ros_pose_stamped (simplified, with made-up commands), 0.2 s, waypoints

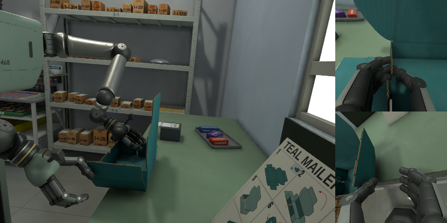R 493 -246 881, 69 30 -66, -1 -90 -43, 49, tips 0 -40 145, 23 27 147, 0 26 147, -23 27 147. L 567 125 850, 84 -2 -54, -1 -100 1, 0, tips 0 8 144, 23 -8 146, 0 -7 146, -23 -6 146. Base. Camera 738 -709 1218, -8 97 -23, 99 9 7
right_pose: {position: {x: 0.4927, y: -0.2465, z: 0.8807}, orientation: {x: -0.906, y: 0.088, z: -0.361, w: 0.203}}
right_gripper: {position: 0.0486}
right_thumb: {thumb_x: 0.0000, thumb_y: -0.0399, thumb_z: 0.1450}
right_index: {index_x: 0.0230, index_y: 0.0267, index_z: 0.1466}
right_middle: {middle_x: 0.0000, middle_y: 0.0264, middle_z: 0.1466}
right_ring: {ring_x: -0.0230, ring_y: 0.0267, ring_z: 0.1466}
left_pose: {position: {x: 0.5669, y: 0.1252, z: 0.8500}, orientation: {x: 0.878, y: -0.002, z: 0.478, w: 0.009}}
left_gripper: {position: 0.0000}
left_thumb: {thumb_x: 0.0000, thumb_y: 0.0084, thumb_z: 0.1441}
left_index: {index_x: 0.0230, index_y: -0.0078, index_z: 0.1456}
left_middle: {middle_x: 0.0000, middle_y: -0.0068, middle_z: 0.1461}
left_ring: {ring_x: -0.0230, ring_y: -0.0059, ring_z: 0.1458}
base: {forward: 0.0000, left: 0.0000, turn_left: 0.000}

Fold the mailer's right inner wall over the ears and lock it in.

right_pose: {position: {x: 0.5048, y: -0.2233, z: 0.8959}, orientation: {x: -0.919, y: 0.034, z: -0.351, w: 0.178}}
right_gripper: {position: 0.0374}
right_thumb: {thumb_x: 0.0000, thumb_y: -0.0294, thumb_z: 0.1450}
right_index: {index_x: 0.0230, index_y: 0.0239, index_z: 0.1466}
right_middle: {middle_x: 0.0000, middle_y: 0.0250, middle_z: 0.1466}
right_ring: {ring_x: -0.0230, ring_y: 0.0238, ring_z: 0.1466}
left_pose: {position: {x: 0.5661, y: 0.1237, z: 0.8404}, orientation: {x: 0.872, y: -0.007, z: 0.489, w: 0.007}}
left_thumb: {thumb_x: 0.0000, thumb_y: -0.0120, thumb_z: 0.1324}
left_index: {index_x: 0.0230, index_y: 0.0035, index_z: 0.1410}
left_middle: {middle_x: 0.0000, middle_y: 0.0047, middle_z: 0.1408}
left_ring: {ring_x: -0.0230, ring_y: 0.0025, ring_z: 0.1415}
base: {forward: 0.0000, left: -0.0001, turn_left: 0.000}
